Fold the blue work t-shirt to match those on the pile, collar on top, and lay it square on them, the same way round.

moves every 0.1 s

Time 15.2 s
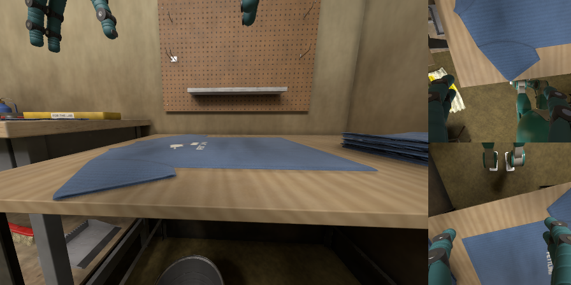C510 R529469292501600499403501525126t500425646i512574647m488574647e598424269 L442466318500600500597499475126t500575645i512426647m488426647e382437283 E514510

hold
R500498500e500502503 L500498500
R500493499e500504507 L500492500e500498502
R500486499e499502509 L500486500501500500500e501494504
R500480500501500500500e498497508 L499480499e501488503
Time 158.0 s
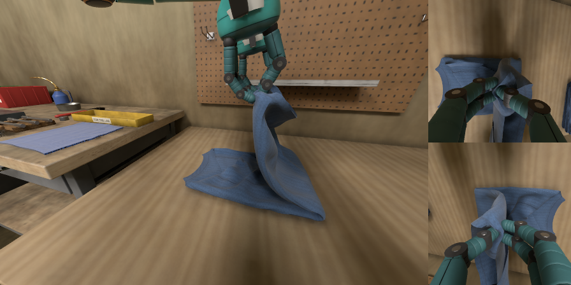C524 R520506318527596506407524528000t500492646i512510645m488507648e545457251 L533507363527596506593476473000t500503645i512490647m488489645e450459331 E542524

B493514500
B495510500
B497506500
hold
hold
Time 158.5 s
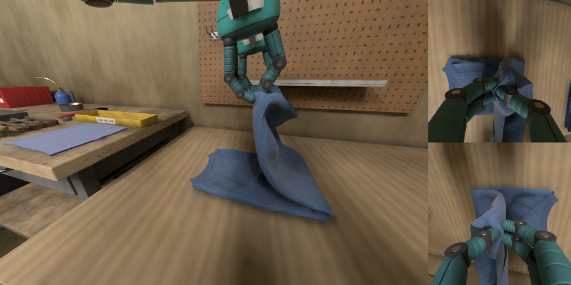C524 R520506318527596506407524528000t500492646i512510645m488507648e544457251 L533507363527596506593476473000t500503645i512490647m488489645e448459331 E542524

hold
hold
hold
hold
hold
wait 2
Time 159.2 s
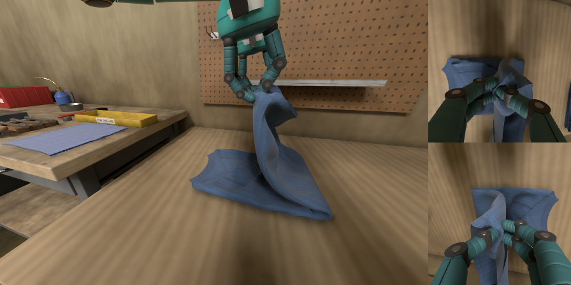C524 R520506318527596506407524528000t500492646i512510645m488507648e544457251 L533507363527596506593476473000t500503645i512490647m488489645e448459331 E542524

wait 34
R498502500 L498502501
R495505501501500501500 L496505501
R493509502502500502500 L493509502
R491512502502500502500 L490512503
R489515502502500503500 L488515504
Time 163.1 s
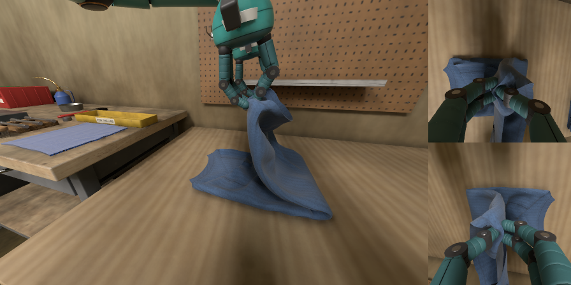C524 R517510319525597508407522528000t500492646i512510645m488507648e543459252 L530510363527596506593476473000t500503645i512490647m488489645e445460331 E542524

R487516503503500503500 L487516504
R487517503503500503500 L487517503
R487517503503499504500 L488516503
R488518503503499504500 L488517504500501500500
R489518503504500503500 L488518504
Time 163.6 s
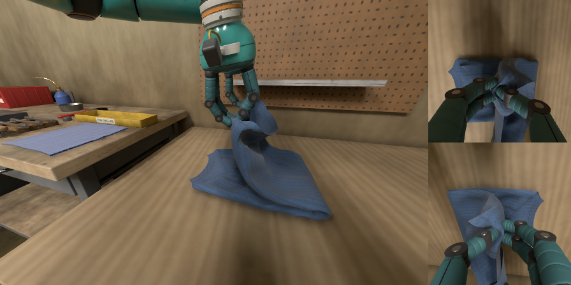C524 R510519320518597513405514528000t500492646i512510645m488508648e543465252 L523519365527596506593476472000t500503645i512490647m488489645e439464332 E542524

R489518503504500503500 L488518503
R488517503503500504500 L489518503
R488518502502500504500 L489518503
R489518502503500503500 L489518503
R490519503503500503500 L489518504
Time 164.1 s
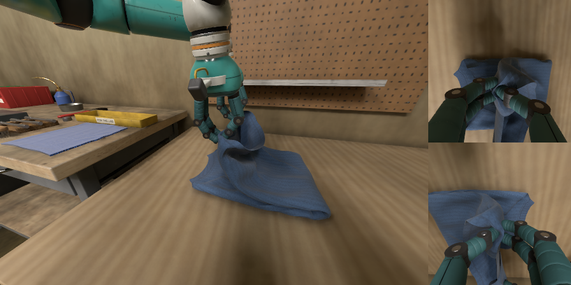C524 R504529322512597519405506529000t500492646i512510645m488508648e543472252 L517529367527596506593476472000t500503645i512490647m488489645e434467331 E542524

R490519503503500503500 L489519504
R490519503503500503500 L489519503499500500500
R489519502502499503500 L490519503
R490519502502500503500 L490519503
R491519503503500503500e498509499 L491519503
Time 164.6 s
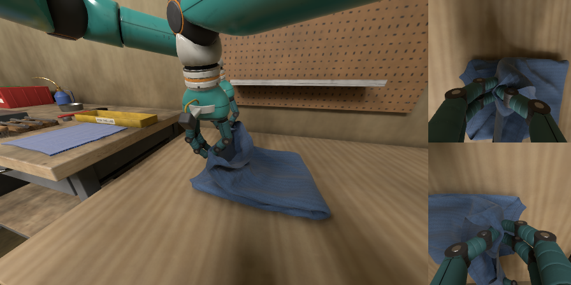C524 R498540324507597524404500529000t500492646i512510645m488508648e541479252 L511540369527596505593476472000t500503645i512490647m488489645e430472331 E542524

R492519503503500503500 L491520503499500500500
R492519502502500503500 L492520503
R492520502501500502500 L492521502
R493520502501500501500 L493519502
R494518502502500501500 L494518502499501501500
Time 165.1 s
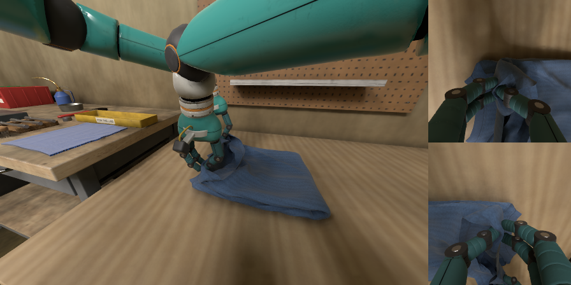C524 R494550325503596527404495529000t500492646i512510645m488508648e538485251 L507551370527596504593475472000t500503645i512490647m488489645e428476330 E542524

R495516502 L495516502
R497511501501500501500 L497512501
R497508500 L498508501
R499504500
L499502500
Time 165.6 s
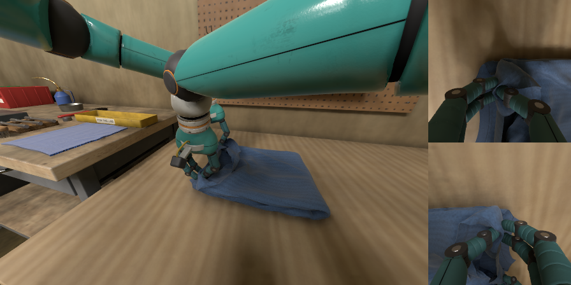C524 R492556325502596528405493529000t500492646i512510645m488508648e536488251 L505556370526597503593476472000t500503645i512490647m488489645e429479330 E542524

hold
L500500500
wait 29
R498500501500500501500t500531479i500478489m500472484 L499501500t500472480i500526486m500522489
R497501501501500502500t500518489i500489495m500485491 L497501501500500501500t500487490i500514492m500512494
R495501501501500502500t500497497i500504499m500504497 L495501502500500502500t500508499i500497498m500497500
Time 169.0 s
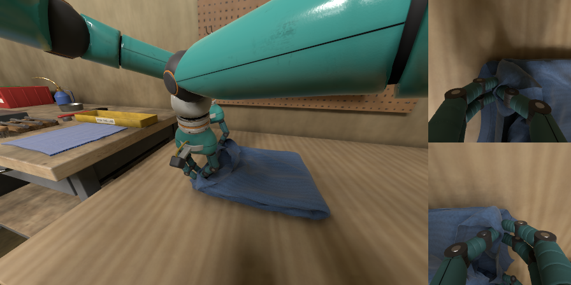C524 R491556326500596529405491529001t500491645i512510646m488508647e536489251 L504557371525597503593477471000t500504644i512490646m488489645e429479330 E542524

R494501502501500503500t500487500i500511501m500513499 L494501502500500502500t500519501i500489500m500490501
R492500503502500504500t500485501i500512502m500514500 L492501502501499502500t500520502i500487501m500488502
R491501503502500504500t500487501m500512500 L490501503501499503500t500514501
R491501502502500504500t500495500i500503500m500504500 L490501503501500503500t500504500i500496500m500497500
R491500502502500505500t500500499 L491501503501500503500
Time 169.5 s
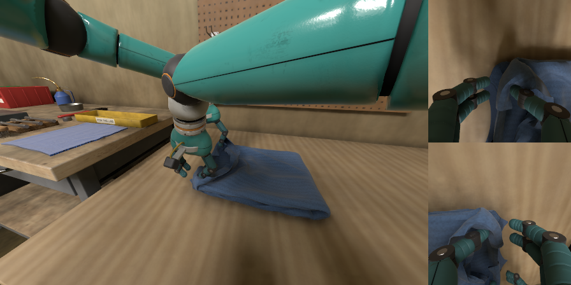C524 R486557327493594532406484528028t500476645i512522647m488522646e536490250 L499557372520598505594482472028t500524645i512478647m488478646e428478330 E542524

R490500503502501505500t500502500 L490501503501500504500
R489500503502501504500 L490500503501500504500t500499500
R488500503502500504500 L489500504501500503500
R489500504503500505500 L489500503501500503500
R491501503502500505500 L490501503501500504500
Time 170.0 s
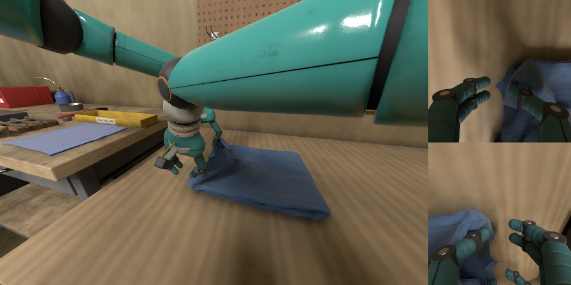C524 R480557329485592536408474528026t500478645i512521646m488522646e535492250 L493558374514599507595489471027t500522645i512478646m488479646e426477330 E542524

R492500502502500504500 L492500502501500504500
R494500502502500504500 L494500502501500503500
R496499502502500503500 L496499502501500503500
R498498501501500502500 L497498501
R498496500 L498496500501500502500
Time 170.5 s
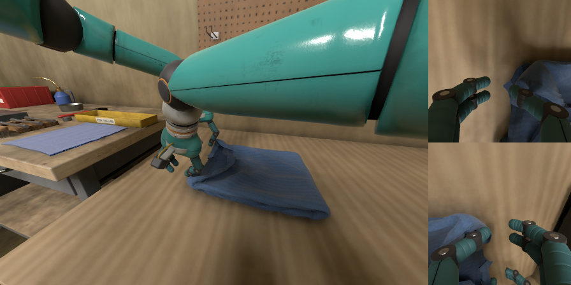C524 R478556330480590538409468528026t500478645i512521646m488522646e535493249 L490557375509599508596494471027t500522645i512478646m488479646e426476330 E542524

R498495500500500501500 L498494501
R498493501 L499492501500500502500
R498491501500500501500 L498490501
R498489500 L499489500501500501500
R499488500500500501500e505491502 L499487500501500502500
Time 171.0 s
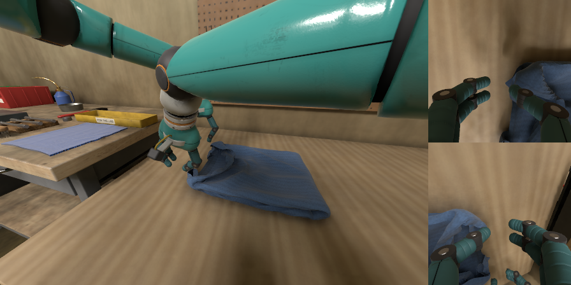C524 R477551330479590538410467528026t500478645i512521646m488522646e536492250 L490552375506599509596497471027t500522645i512478646m488479646e426474330 E542524

R499487500 L500487500
R500488500 L499488500500500501500
R500489500501500501500 L500489500500500501500e501491500
R500492500 L500491500
R500494500 L500493500500500501500
